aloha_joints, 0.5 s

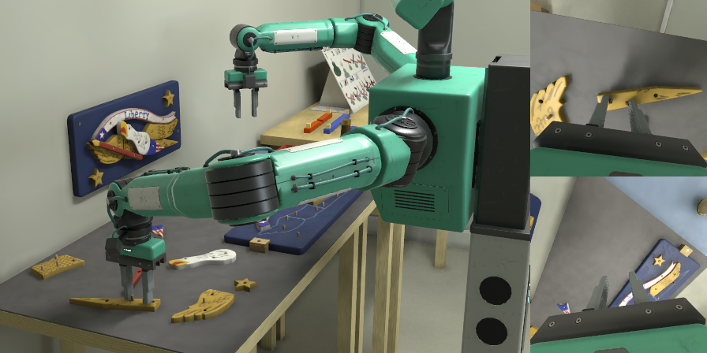R joints 115 46 -108 93 -73 90 92, 619 -282 231, -1 0 -100, -75 -67 0, 36. L joints 104 72 -120 105 90 -73 120, 522 455 27, 0 0 -100, 100 -4 0, 35. Torso joints 610. Base. Camera -251 1619 715, 37 -88 -31, -92 -39 0
[1.823, 1.258, -2.095, 1.836, 1.574, -1.275, 2.086, 0.31, 2.002, 0.808, -1.877, 1.621, -1.275, 1.570, 1.608, 0.33, 0.610, 0.000, 0.000, 0.000]

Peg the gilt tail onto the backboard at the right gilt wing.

[1.860, 1.265, -2.090, 1.845, 1.593, -1.313, 2.084, 0.00, 2.002, 0.809, -1.877, 1.622, -1.275, 1.570, 1.609, 0.33, 0.610, 0.000, 0.000, 0.000]
